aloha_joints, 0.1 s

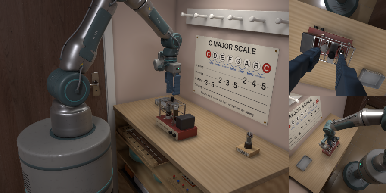R joints -5 27 105 0 47 12, 555 41 1061, 0 0 -100, 12 99 0, 42. Torso joints 265. Base. Camera -268 -922 1483, 54 77 -34, 82 -57 -1
[-0.079, 0.474, 1.839, -0.005, 0.823, 0.206, 0.47, 0.265, 0.000, 0.000, 0.000]

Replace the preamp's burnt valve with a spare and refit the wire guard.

[-0.072, 0.506, 1.847, -0.005, 0.781, 0.199, 0.41, 0.265, 0.000, 0.000, 0.000]
